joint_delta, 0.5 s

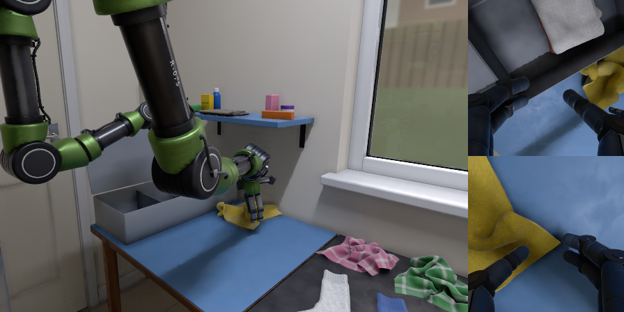R joints -15 16 72 29 -50 126, 620 -36 59, 17 0 -99, -57 -82 -10, 40, tips 0 -29 146, 12 28 147, -12 28 147. L joints 4 -7 118 26 -68 139, 506 201 178, 20 0 -98, 80 -57 16, 41, tips 0 30 146, 12 -28 147, -12 -29 147. Torso joints 713. Base. Camera -126 -588 467, 74 64 -22, 65 -76 1

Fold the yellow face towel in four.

R512555371539499504504t500498500i500502500m500502500 L500500500500500500499t500501500i500500500m500500500 B500500500
